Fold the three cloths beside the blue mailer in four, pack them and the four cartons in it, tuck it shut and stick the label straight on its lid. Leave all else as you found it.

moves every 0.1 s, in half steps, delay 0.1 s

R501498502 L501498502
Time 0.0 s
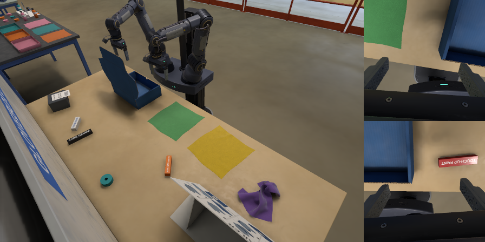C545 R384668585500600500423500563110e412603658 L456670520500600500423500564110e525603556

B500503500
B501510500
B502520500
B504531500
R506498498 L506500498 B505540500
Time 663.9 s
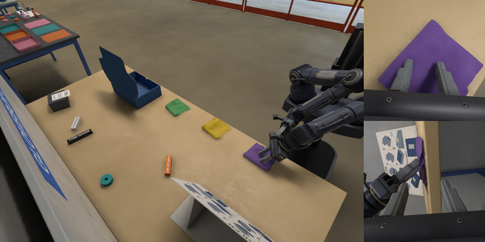C545 R612715422429508431506600505051e697646451 L585714395445583512520500598036e690651414

hold
L501500502
L502504499498500501500
L502508499
L502506499
L501504502
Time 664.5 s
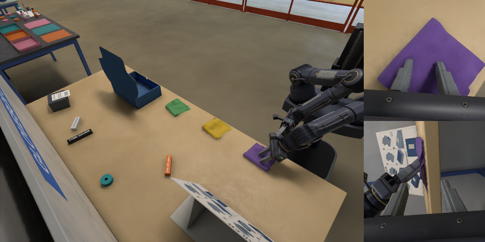C545 R612715422429508431506600505051e697646451 L585715395445583511520500598036e690651414

L501504502
hold
L503506501
hold
hold
L501504502
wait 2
L503504503500500500500
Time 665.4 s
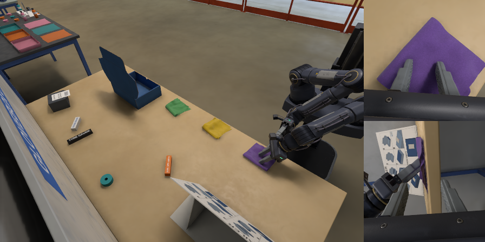C545 R612715422429508431506600505051e697646451 L585716394445583511520501598036e689652414

hold
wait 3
L503504503
L506504504
L507504508
L509504510
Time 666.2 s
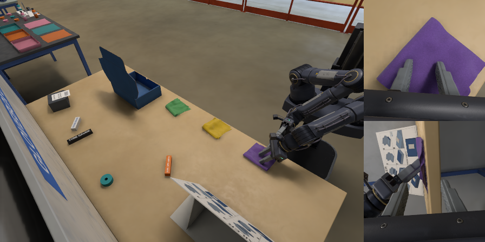C545 R612715422429508431506600505051e697646451 L585716395444582511520501598036e690650413

L513504513
L513504513
L513504513
L513504513
L513504515
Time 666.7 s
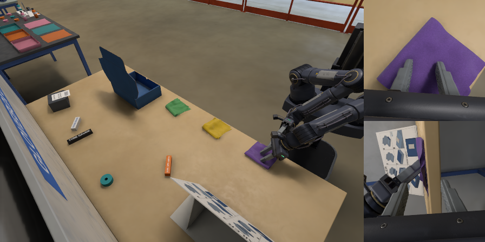C545 R612715422429508431506600505051e697646451 L588716397444582511520501598036e693646413

L513504515
L513504513
L513504513
L513504513
L513504513
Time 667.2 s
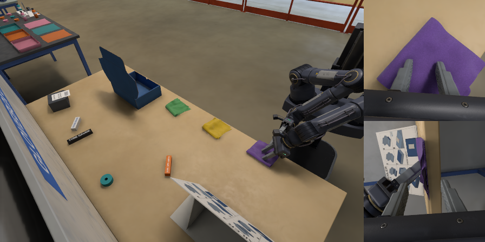C545 R612715422429508431506600505051e697646451 L590716400444582511520501598036e695642413

L513504513
L513504513
L510504511
L509502510
hold
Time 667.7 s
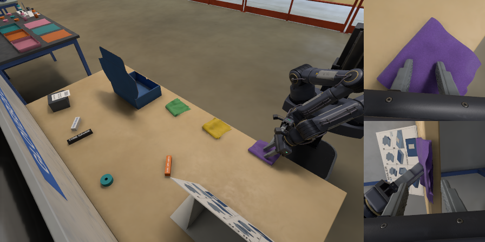C545 R612715422429508431506600505051e697646451 L593716403444582511520501598036e697639414

L504504505
hold
hold
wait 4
R501500502e496502499
R501504502497500503503e483504493
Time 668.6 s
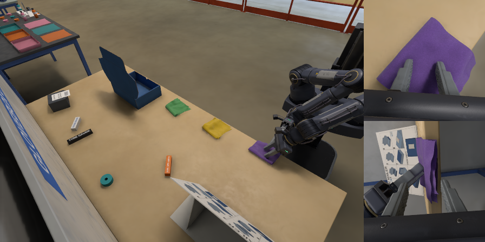C545 R612715422429508430506600505051e697646451 L593716403444582511520501598036e697639414

R498508501496500506500e477516487
R496510499492500509504e477526482
R496512499490500509500
R493512498490500509500
R492508496490498509500
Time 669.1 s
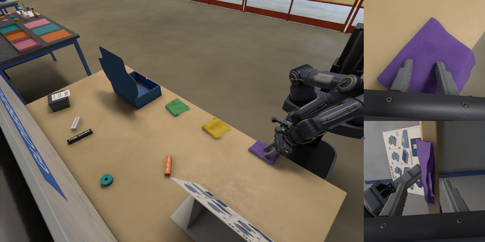C545 R611718422428499430500600499055e692651447 L593716403444582511520501598036e697639414

R492506496491500511503
R492504494490500509500
R489502493492500509500
R484500489494500506500
R480498483496500506500
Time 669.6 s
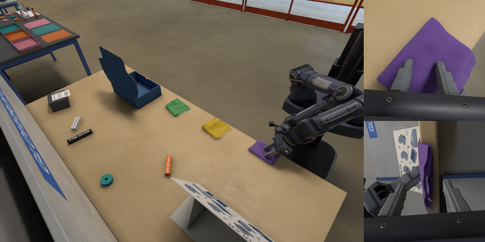C545 R607719419429487431490599491058e689662443 L593716403444582511520501598036e697639414

R479500480495500504500
R478500478497500503500
R482498485499500503500e492512496
R489496491
R496498495498500501500
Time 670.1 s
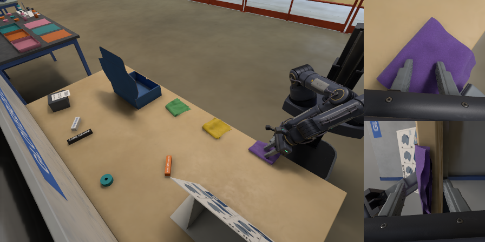C545 R602719415430483431487599489058e686664442 L593716403445582511520501598036e697639414

hold
hold
hold
R501494504500498500486
R501490504500498500476
R503492503
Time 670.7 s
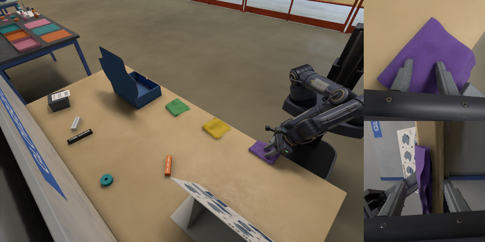C545 R602719414430483431487598488058e686665442 L593716403445582511520501598036e697639414

R503494503500500500466
R504494505503500497500
R504494505506500494460
R503494501508500491460
R499496498508500491460
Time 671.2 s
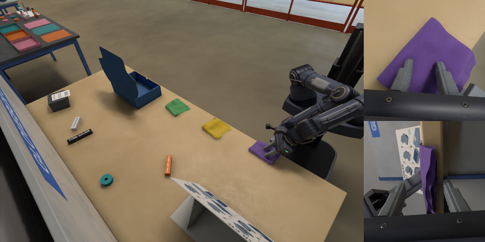C545 R603718415430486430490599490058e686661443 L593716403445582511520501598036e697639414

R497496499510500491460
R495498497510500491460
R494498496508500493500
R494498496506500494500
R497498497
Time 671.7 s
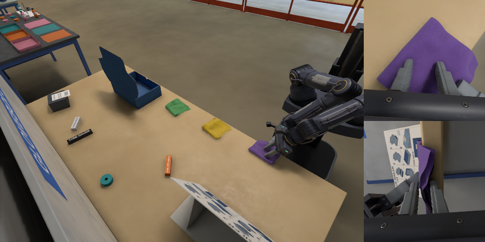C545 R602717414429498430499600499007e686652446 L593716403445582511520501598036e697639414

hold
R500500500502500499500
R500498500
hold
hold
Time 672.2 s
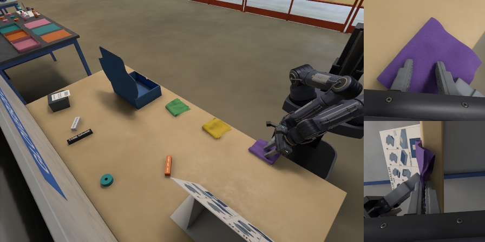C545 R601717413429501430500600501004e685652446 L593716403444582511520501598036e697639414

hold
L504498501
L504494501
L508482499501500497500
L512470498
L517466494
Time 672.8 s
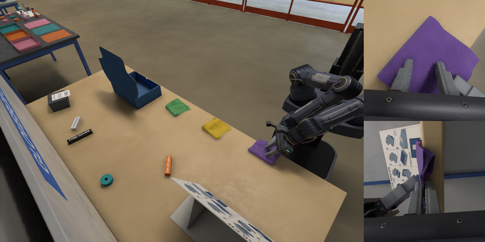C545 R601717413429501430500600501004e685651446 L595712403446583511520500598036e699637414

L525466492
L535462486
L547460483
R501496502 L556462478
R500494500501500497500 L561464476
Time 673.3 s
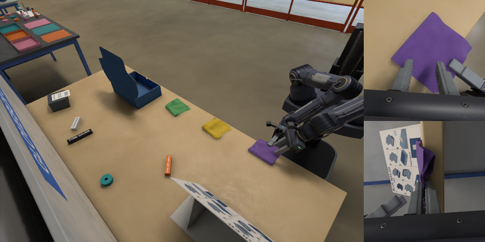C545 R601717413429501429500600501004e685651446 L604703399445583511520500598036e706631412

R500490500503500497500 L565468474
R500484500505502496500e508478512 L569472473
R500478500506502494500e510466518 L571474473
R502476499508500491500 L568476476
R499472498509500489500 L567478478499502498500
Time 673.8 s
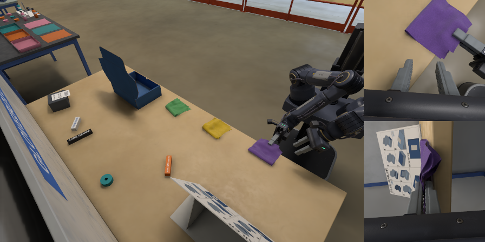C545 R601713413429507430504600505004e687646449 L622696391445583511520500598036e722622410

R497470499511502488500 L565482481499504496500
R497470499512500486500 L566482483500504494500
R497470499514500485500 L568482482501504496500
R497470497517500482500 L568482484499504496500
R496470495519500481500e490438558 L566484485499504496500
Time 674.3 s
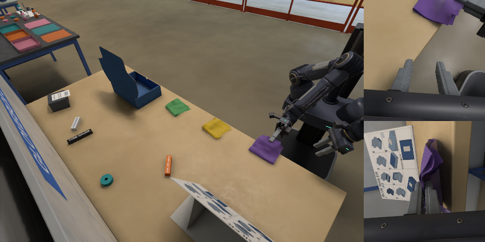C545 R600705411431526433519596518004e685625463 L642690385449585513524500597036e739616410

R495470497519500481500e486442559 L569484486499504496500
R494470496519500481500e479446559 L571484485499504496500
R495470497520500479500e473452559 L572486487499504496500
R495472497520500479500 L570488490500504494500
R496474499520500479500 L570490490500504494500
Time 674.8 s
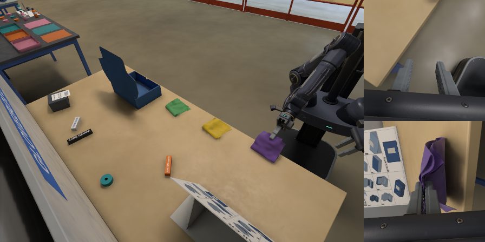C545 R599698410437548439535587534004e681614476 L659687381452587513527500596036e750613412

R498474501519496481500 L568492490499504496500
R500472500518488486500 L564494490499504498500
R499470498515480489500 L557494494499504496500
R497470499512476492500 L545496496
R496468501512474492500 L535498497
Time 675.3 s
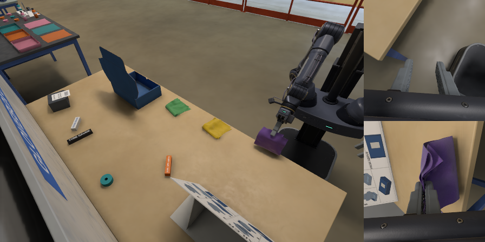C545 R598690409451566443541575552004e668606490 L676685378455588514530500595036e760610417

R498468501512474492500 L523498499
R498468501510476492500 L513498500
R499470503510476492500 L506500500499502498500
R501472502512474492500
R503476501512474492500 L501498502500500500500
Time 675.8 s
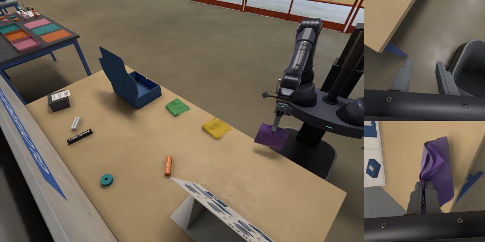C545 R597682409470575442532566568004e651604505 L681685377456589515531500595036e762609419

R503478503512476492500
R505478503507474496500
R506480500499472498500
R506480500497470499500
R507482502497472499500
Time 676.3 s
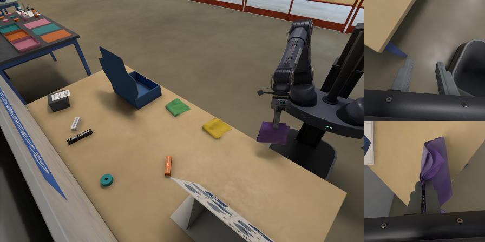C545 R598676409490580441514560579003e642607509 L681685377456588515531500595036e762609419

R505482503498472501500
R505480503498472501500
R507482502497470499500
R508482504497470499500
R508484504498472501500
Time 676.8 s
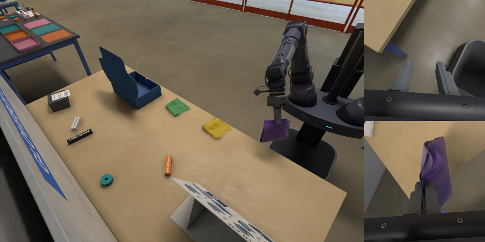C545 R600671410507579439492561579003e637609510 L681685377456589515531500595036e762609419

R508484506498472501500
R508484506497472499500
R508484506497472499500
R510486505498470501500
R509488508500470500500
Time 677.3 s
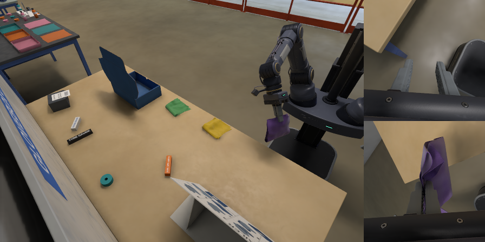C545 R602668410522578441474563573003e633611510 L681685377456589515531500595036e762609419

R509488508499472498500
R509490508497474499500
R509492508498476501500
R509494508498478501500
R509494508498480501500
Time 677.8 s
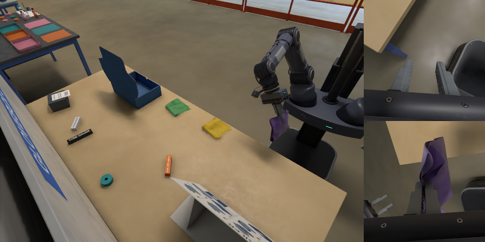C545 R604665412536577448456563564003e629615507 L681685377456589515531500595036e762609419

R507496508499482498500
R506496506499486498500
R506496506498488501500
R506496506498490501500
R504500505500492500500
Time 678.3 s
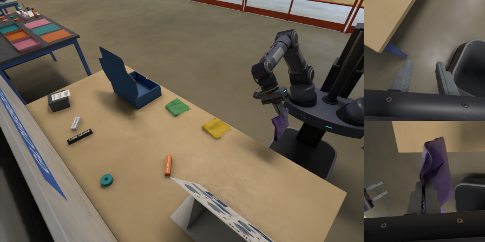C545 R605664414543576452448565556003e627617505 L681685377456589515531500595036e762609419

R503500503500494500500
hold
hold
hold
hold
